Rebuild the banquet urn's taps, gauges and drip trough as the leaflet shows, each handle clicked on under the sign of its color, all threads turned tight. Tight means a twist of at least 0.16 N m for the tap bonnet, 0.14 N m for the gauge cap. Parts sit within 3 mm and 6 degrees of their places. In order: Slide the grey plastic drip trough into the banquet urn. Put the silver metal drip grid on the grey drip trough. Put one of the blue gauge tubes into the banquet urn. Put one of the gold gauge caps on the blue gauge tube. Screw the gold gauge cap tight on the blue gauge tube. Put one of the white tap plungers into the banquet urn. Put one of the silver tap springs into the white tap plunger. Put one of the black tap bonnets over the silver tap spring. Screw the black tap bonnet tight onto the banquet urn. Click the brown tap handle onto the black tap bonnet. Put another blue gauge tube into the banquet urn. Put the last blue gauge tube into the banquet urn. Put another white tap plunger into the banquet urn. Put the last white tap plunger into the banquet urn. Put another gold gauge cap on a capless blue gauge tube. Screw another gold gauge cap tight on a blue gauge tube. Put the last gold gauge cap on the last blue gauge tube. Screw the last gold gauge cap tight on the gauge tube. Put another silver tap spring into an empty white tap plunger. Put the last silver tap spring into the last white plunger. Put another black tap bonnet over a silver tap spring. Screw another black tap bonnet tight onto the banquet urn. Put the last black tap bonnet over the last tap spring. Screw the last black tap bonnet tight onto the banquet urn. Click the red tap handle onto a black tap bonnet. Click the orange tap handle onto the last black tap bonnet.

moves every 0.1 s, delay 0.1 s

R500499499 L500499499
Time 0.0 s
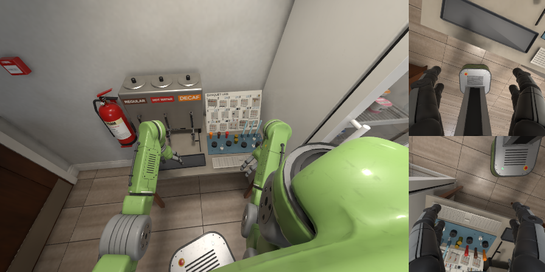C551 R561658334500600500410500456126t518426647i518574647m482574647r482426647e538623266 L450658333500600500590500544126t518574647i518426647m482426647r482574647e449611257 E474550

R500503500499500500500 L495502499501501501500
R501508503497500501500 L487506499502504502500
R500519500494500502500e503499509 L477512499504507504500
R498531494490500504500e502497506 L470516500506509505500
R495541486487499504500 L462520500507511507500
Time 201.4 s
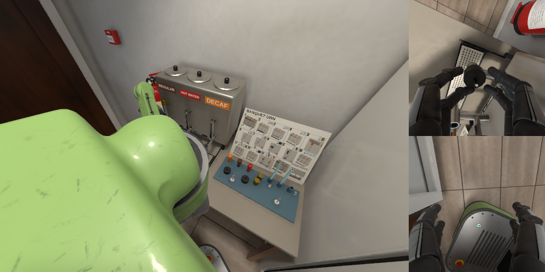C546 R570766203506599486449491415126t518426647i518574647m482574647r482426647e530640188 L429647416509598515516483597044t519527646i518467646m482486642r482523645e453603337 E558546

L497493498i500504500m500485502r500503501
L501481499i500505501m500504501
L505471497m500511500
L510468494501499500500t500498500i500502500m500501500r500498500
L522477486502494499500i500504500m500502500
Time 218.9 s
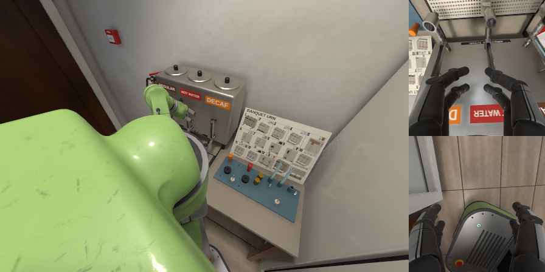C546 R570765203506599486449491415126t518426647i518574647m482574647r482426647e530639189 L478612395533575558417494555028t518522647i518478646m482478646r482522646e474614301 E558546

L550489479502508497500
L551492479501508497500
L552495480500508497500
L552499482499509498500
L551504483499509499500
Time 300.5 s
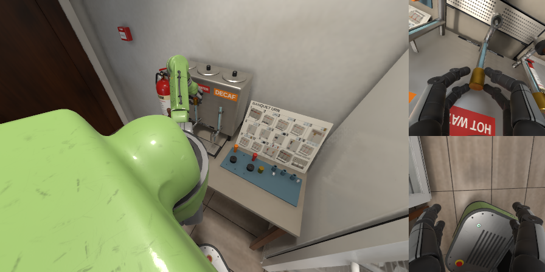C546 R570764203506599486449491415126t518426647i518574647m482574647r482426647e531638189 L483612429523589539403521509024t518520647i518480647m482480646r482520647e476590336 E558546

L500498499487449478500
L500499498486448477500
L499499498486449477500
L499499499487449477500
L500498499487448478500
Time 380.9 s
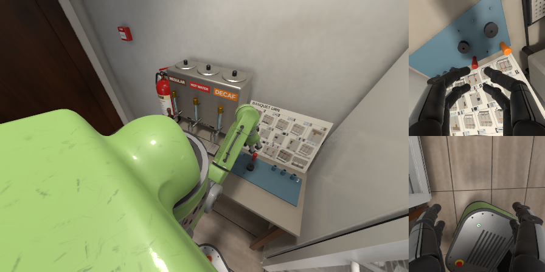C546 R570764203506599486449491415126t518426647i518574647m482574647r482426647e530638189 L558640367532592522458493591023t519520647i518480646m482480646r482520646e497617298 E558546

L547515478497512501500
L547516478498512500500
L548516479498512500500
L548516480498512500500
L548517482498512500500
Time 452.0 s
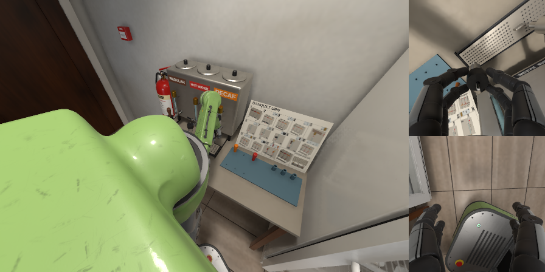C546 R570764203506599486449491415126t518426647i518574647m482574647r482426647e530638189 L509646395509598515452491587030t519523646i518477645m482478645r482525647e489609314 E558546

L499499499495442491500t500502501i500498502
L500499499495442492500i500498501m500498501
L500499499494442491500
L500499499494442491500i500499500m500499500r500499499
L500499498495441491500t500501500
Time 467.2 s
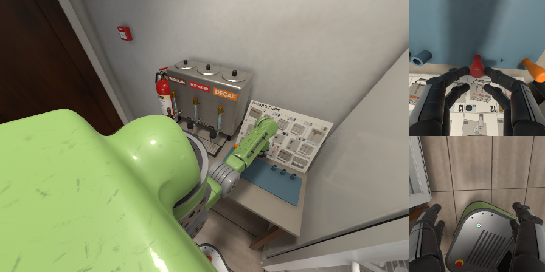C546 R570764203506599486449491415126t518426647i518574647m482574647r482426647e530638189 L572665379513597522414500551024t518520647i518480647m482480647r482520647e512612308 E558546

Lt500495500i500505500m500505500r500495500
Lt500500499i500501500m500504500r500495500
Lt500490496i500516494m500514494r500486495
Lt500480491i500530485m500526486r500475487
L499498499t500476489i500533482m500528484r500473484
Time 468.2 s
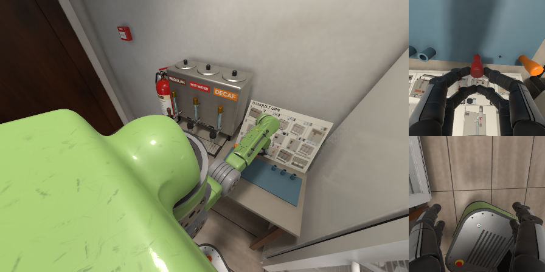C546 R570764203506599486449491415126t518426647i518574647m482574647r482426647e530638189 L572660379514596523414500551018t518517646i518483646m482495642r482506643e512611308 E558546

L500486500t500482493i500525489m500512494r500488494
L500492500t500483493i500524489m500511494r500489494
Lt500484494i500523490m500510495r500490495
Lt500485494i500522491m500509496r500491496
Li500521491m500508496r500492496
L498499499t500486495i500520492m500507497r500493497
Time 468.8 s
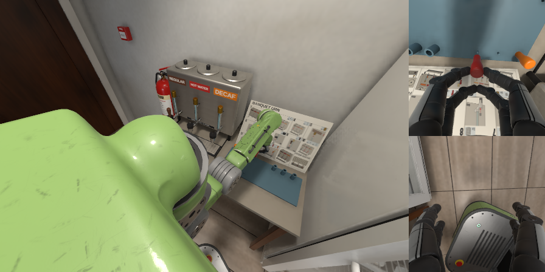C546 R570764203506599486449491415126t518426647i518574647m482574647r482426647e530638189 L572655379514597522414500551018t518517647i518483647m482495643r482506643e512608309 E558546

L491495501t500487495i500519493
L482490503500500499500m500506497r500494497
L473484506501500498500i500518493
L466481508501500496500t500488495m500505498r500495497
L459477510500501494500i500517493
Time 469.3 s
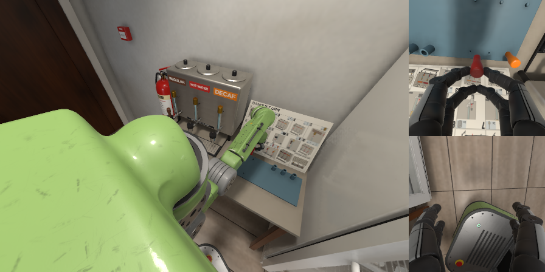C546 R570764203506599486449491415126t518426647i518574647m482574647r482426647e530638189 L564651381516596523414502551018t518517647i518482647m482495643r482507643e508608308 E558546

L453475511500502493500r500495498
L451474512501502492500
L451474512501502491500
L451473513501501491500
L452474514501501491500
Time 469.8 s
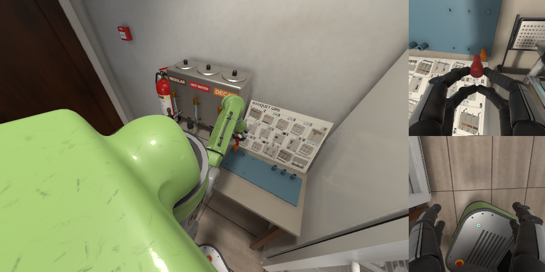C546 R570764203506599486449491415126t518426647i518574647m482574647r482426647e530638189 L540638387530592524416514553018t518517647i518482647m482495643r482507643e495608305 E558546

L452473515501502492500
L453473516501502493500
L453473517501501495500
L454476518502500498500
L453481521502499500500
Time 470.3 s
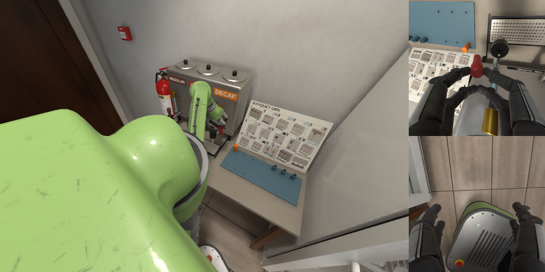C546 R570764203506599486449491415126t518426647i518574647m482574647r482426647e530638189 L516624395542587525420523556018t518517647i518482647m482495643r482507643e485602309 E558546

L453487524503498503500
L453494526503497506500
L455500527502496509500
L456502526501496512500
L458500524499496514500
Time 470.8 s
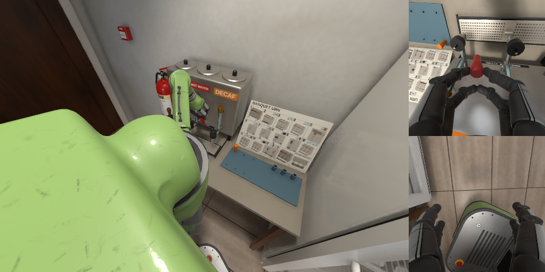C546 R570764203506599486449491415126t518426647i518574647m482574647r482426647e530638189 L492620409534590529416514553018t518517647i518482647m482495643r482507643e478597319 E558546

L466498520497497514500
L475496517496499512500
L485496513497500508500
L491497508498500505500
L496498503499499503500
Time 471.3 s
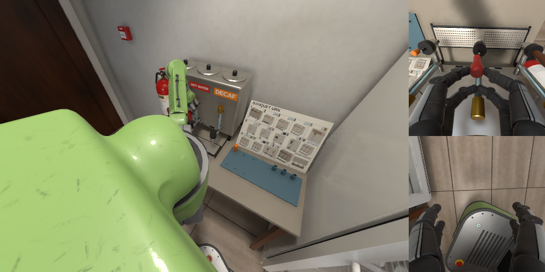C546 R570764203506599486449491415126t518426647i518574647m482574647r482426647e530638188 L477620418516596524414502551018t518517647i518482647m482495643r482507643e475589331 E558546

L499498500
hold
hold
hold
L500504499
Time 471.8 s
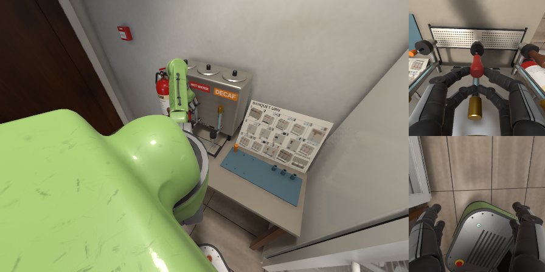C546 R570764203506599486449491415126t518426647i518574647m482574647r482426647e530638188 L476620419514596523414501550018t518517647i518482647m482495643r482507643e475588333 E558546

L500509499
L500511498
L500510498
L500509498
L500507499
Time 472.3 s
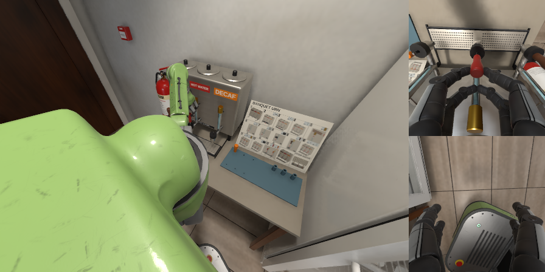C546 R570764203506599486449491415126t518426647i518574647m482574647r482426647e530638188 L476625419514596523414501550018t518517647i518482647m482495643r482507643e475592332 E558546

L500506499
L500505499
hold
L500500498
Le499512506
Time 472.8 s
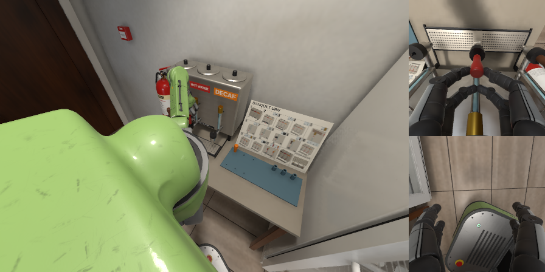C546 R570764203506599486449491415126t518426647i518574647m482574647r482426647e530638188 L476627419514596524414500550018t518517647i518482647m482495643r482507643e475593332 E558546

hold
hold
L499503499
L499507499
L499508498
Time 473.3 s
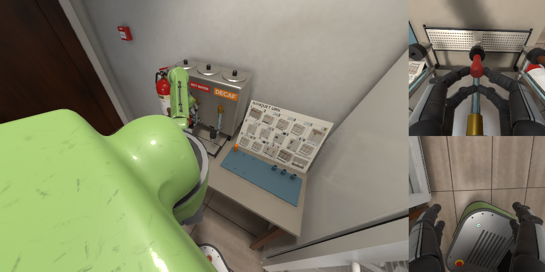C546 R570764203506599486449491415126t518426647i518574647m482574647r482426647e530638188 L476629419514596523414501550018t518517647i518482647m482495643r482507643e475595332 E558546

L500505498
L500506499
L500508499t500486495i499519493m500507497r500492497
L500510499t500486494i499520493m500508496r500491496
L500512499t501485494i499521492m500509495r500490495
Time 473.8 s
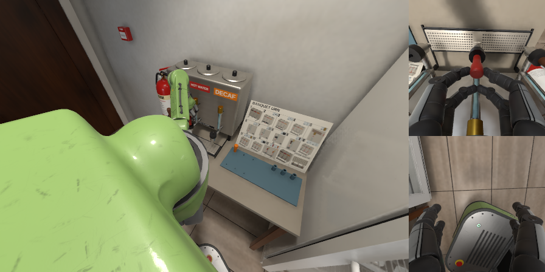C546 R570764204506599486449491415126t518426647i518574647m482574647r482426647e530638189 L476630419514596524414500550018t518516646i518482646m482495643r482507643e475596332 E558546

L500514499i499521492
L500514500i499522492
L500511500t500485494i500523491m500510495r500490495
L500507500t500484494i500524491m500511495r500489495
L500503500i500524490r500488494
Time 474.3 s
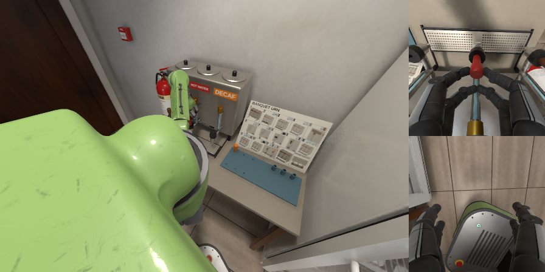C546 R570764204506599486449491415126t518426647i518574647m482574647r482426647e530638190 L476630420514596524414500550018t518516646i518482646m482495642r482506643e475596333 E558546

L500500500
L500497499
L500495498i500523491m500510495r500490495
L500495498
Lt500485494i500522492m500509496r500491496
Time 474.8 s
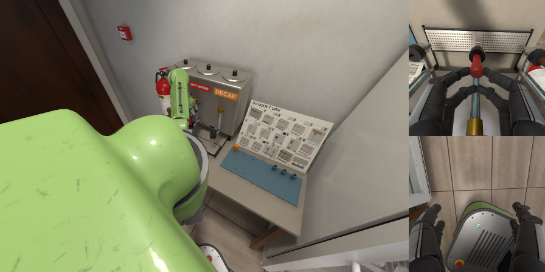C546 R570764203506599486449491415126t518426647i518574647m482574647r482426647e530638188 L476629419514596523414500550018t518516647i518482646m482495643r482506643e476595332 E558546

hold
Lt500487495i500520492m500507497r500493497
Lt500490497i500515495m500505498r500495498
Lt500496499i500505498m500502499r500498499e499508506
Lt500500499i500499500m500499500r500501500e499508506
Lt500501500i500499500m500499500
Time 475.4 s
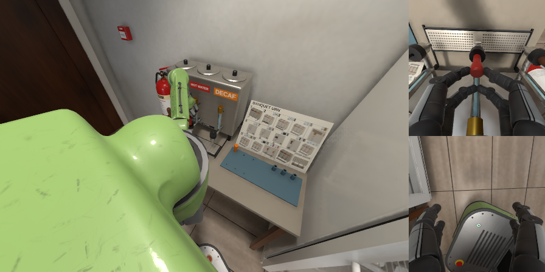C546 R570764203506599486449491415126t518426647i518574647m482574647r482426647e530638188 L476629419514596524414501550020t518517647i518481647m482494643r482507643e475596332 E558546

Lt500502500i500499500m500498500r500502500
Lt500502500i500498500m500498500r500502500
Lt500505500i500495500m500492501r500508501
Lt500505499i500495499m500487502r500512502
Li500497499m500487502r500512502
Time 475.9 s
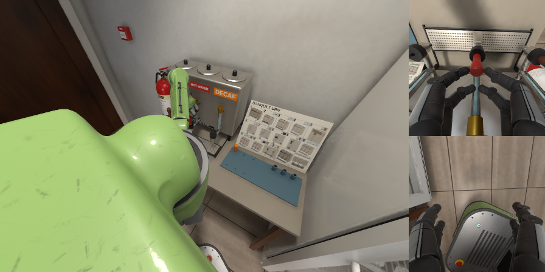C546 R570764203506599486449491415126t518426647i518574647m482574647r482426647e530638189 L476629419514596524414500550028t518522647i518477647m482489644r482512644e475596332 E558546

Lm500491502
L499498499m500495501r500505501
L499490499m500497501r500503501
L501481497500500501500m500498501
L511480490500499504500
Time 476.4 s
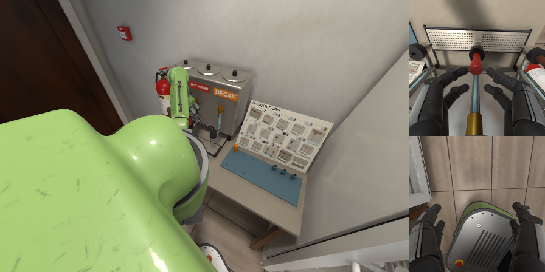C546 R570764203506599486449491415126t518426647i518574647m482574647r482426647e530638188 L476626419514596524413500550033t518524646i518476646m482477646r482523646e475595332 E558546

L523485482501497507500m500499500r500501500
L536496475505496506500m500499500
L545505471509496503500
L548511469511498499500
L548513469510499496500
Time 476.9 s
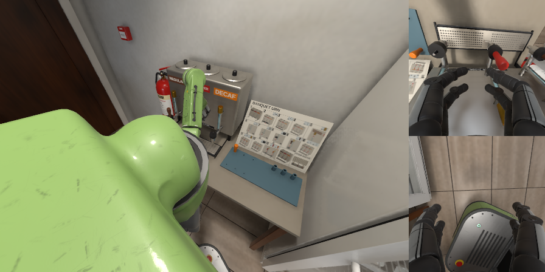C546 R570764203506599486449491415126t518426647i518574647m482574647r482426647e530638188 L492624409505594533411489545033t518524646i518476646m482476646r482524646e483599322 E558546

L547514470506500495500
L548515471501501496500
L548517475497502497500
L548521479494502497500
L547527487493503496500
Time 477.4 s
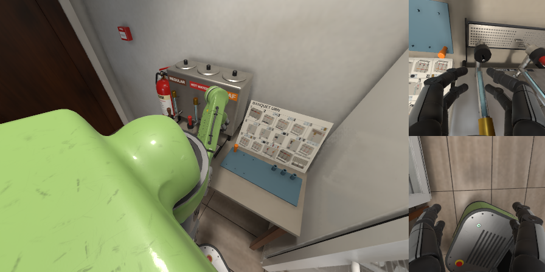C546 R570764203506599486449491415126t518426647i518574647m482574647r482426647e530638189 L517632395511592538411492545033t518524646i518476646m482476646r482524646e490610307 E558546

L544533493494504495500
L541535499497504495500
L538534502500503495500
L533530503503502496500
L526524502505502497500
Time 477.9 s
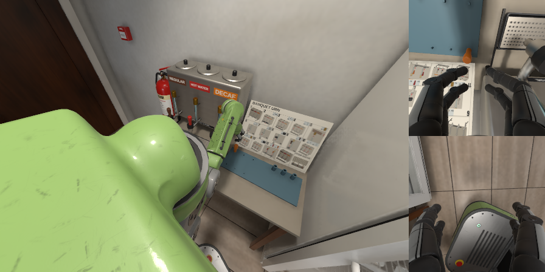C546 R570764203506599486449491415126t518426647i518574647m482574647r482426647e530638189 L539649394519593531413501550033t518524646i518476646m482476646r482524646e496614307 E558546

L518516501505501498500
L511510501504500498500
L506504501
hold
Le500510501
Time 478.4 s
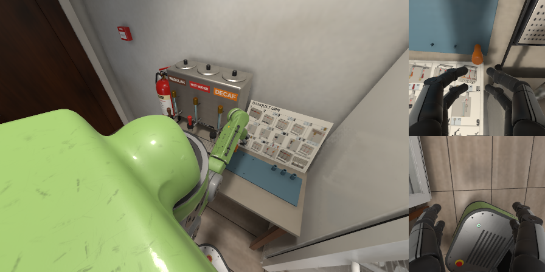C546 R570764203506599486449491415126t518426647i518574647m482574647r482426647e530638189 L547655395522591536414500551033t518524646i518476646m482476646r482524646e498618306 E558546

L499499499
hold
hold
L499506499
L499513498t500497499i500505499m500505499r500495499
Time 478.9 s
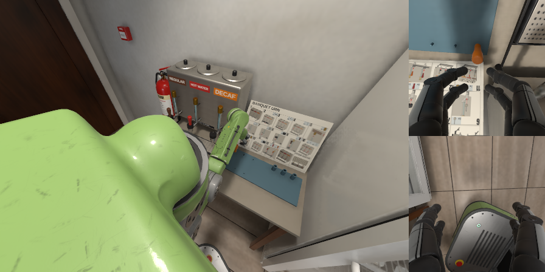C546 R570764203506599486449491415126t518426647i518574647m482574647r482426647e530638189 L547656395522591536414500551033t518524646i518476646m482476646r482524646e498619306 E558546

L499517498t500499500i500501500m500501500r500499500
L500516499t500497500i500505499m500505499r500495499
L499514499t500501501i500499501m500499501r500502501
L499509499
hold
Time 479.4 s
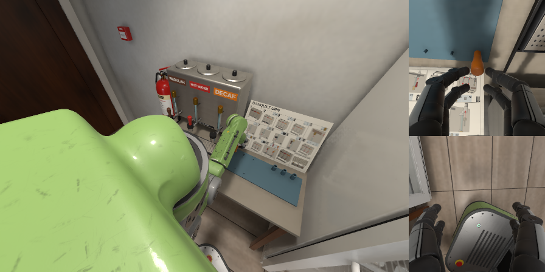C546 R570764203506599486449491415126t518426647i518574647m482574647r482426647e530638189 L546664395522591536414500551028t518523646i518478646m482478646r482522646e498622305 E558546

L500500499r500501500
Li500499500m500499500
Lt500495500i500505500m500506500r500495500
hold
Lt500495500i500505500r500495500
L499499499t500495500i500506500m500505500r500495500
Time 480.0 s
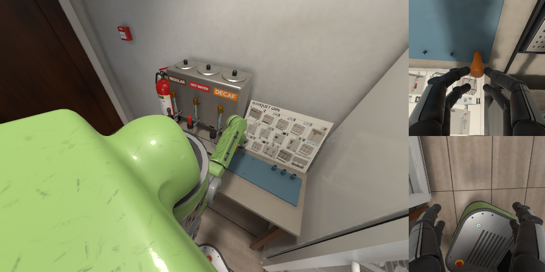C546 R570764203506599486449491415126t518426647i518574647m482574647r482426647e530638189 L547665395522591536414500551023t518519647i518481647m482482647r482520647e498623305 E558546

Lt500498499i500502499m500502499r500498499
Lt500488495i500518493m500517493r500484494
Lt500479490i500531484m500528485r500472486
Lt500476488i500534481m500529483r500471484
L500495499t500477489i500533483m500520489r500480489
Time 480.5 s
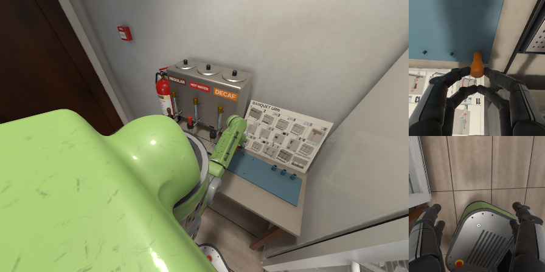C546 R570764203506599486449491415126t518426647i518574647m482574647r482426647e530638189 L547665395522591536414500551018t518517646i518483646m482496642r482506642e497623305 E558546

L499489499t500478490i500530485m500518490r500482490
L499484499t500479491m500517491r500483491
L500481499t500480491i500529486m500516491
L500480500i500528487m500516492r500484492
L500484499t500480492m500515492r500485492
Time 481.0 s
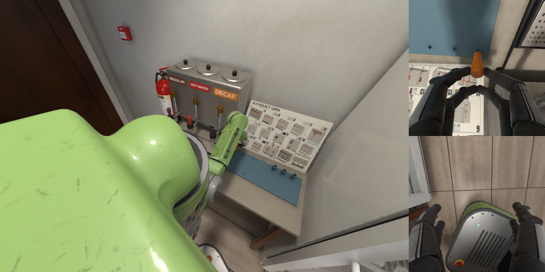C546 R570764203506599486449491415126t518426647i518574647m482574647r482426647e530638189 L547658395522590537414500551017t518517646i518483646m482496642r482506642e498621305 E558546

L499489499t500481492i500527487
L499495499m500515492
Li500526488m500514493r500486493
Lt500482493m500513494r500487494
Li500525489
L497495499t500483493i500524489m500512494r500488494
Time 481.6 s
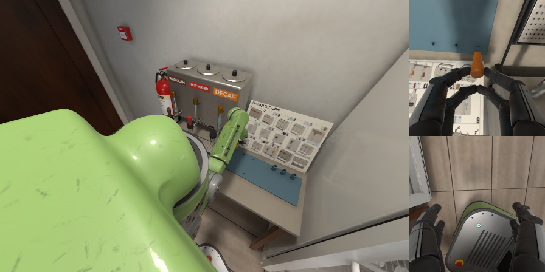C546 R570764203506599486449491415126t518426647i518574647m482574647r482426647e530638189 L547655395522591536414500551018t518517646i518483646m482496642r482506643e498619306 E558546

L491489498i500523490r500488494
L484482497t501484494i500522491m500510495r500489495
L479476496t501485494r500490495
L474469496i500521492m500509496r500491496
L469464496500500500500t500486494m500508496
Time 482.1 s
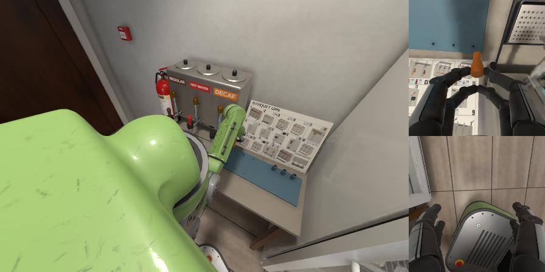C546 R570764203506599486449491415126t518426647i518574647m482574647r482426647e530638189 L541648394522590537414500551018t519517647i518483646m482496643r482507643e496617305 E558546

L465462497i500520492r500492496
L464462498499500500500
L464463500499499499500i500519492m500507496
L465466504499499499500
L468472507t500487495m500507497r500492497
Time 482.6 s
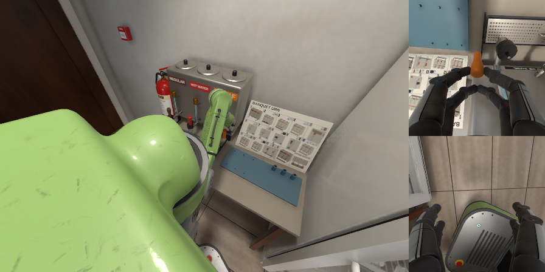C546 R570764203506599486449491415126t518426647i518574647m482574647r482426647e530638189 L524629393523590537413501550018t519517647i518483647m482495643r482507643e491610305 E558546

L473479509i500520492
L480486509501501501500t500486494m500508496r500492496
L486491508501501502500
L492495505
L497497502501500501500
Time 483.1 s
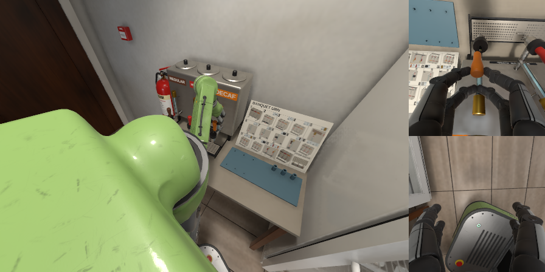C546 R570764203506599486449491415126t518426647i518574647m482574647r482426647e530638189 L511620397523590537414501551018t519517647i518483647m482495643r482507643e487604310 E558546

hold
hold
hold
Le500512506
hold
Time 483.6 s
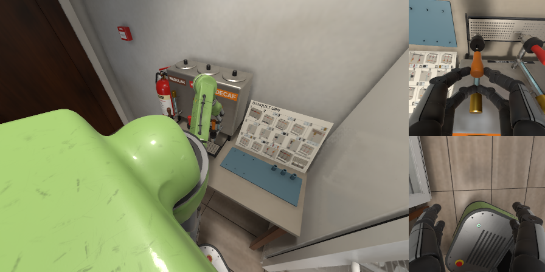C546 R570764203506599486449491415126t518426647i518574647m482574647r482426647e530638189 L510619398522590537414500551018t519517646i518483647m482495643r482507643e487604311 E558546

hold
L499504499
L499509499
L500511499
L500510499
